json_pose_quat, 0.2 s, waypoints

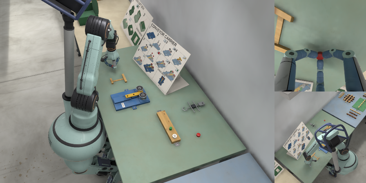R 207 373 22, 0 2 -100, -1 100 2, 15, tips 0 -16 132, 13 7 132, -13 7 132. Base. Camera -61 -903 1105, 23 66 -72, 94 -33 0
{"arm": {"position": [0.207, 0.373, 0.022], "rotation": [0.001, 0.003, -1.000, -0.011], "gripper": 0.015, "thumb": [0.000, -0.016, 0.132], "index": [0.013, 0.007, 0.132], "middle": [-0.013, 0.007, 0.132]}, "base": [0.000, 0.000, 0.000]}

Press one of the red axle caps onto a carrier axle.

{"arm": {"position": [0.222, 0.326, 0.080], "rotation": [-0.050, 0.050, -0.982, -0.175], "gripper": 0.000, "thumb": [0.000, -0.006, 0.125], "index": [-0.002, -0.001, 0.120], "middle": [0.002, -0.001, 0.120]}}
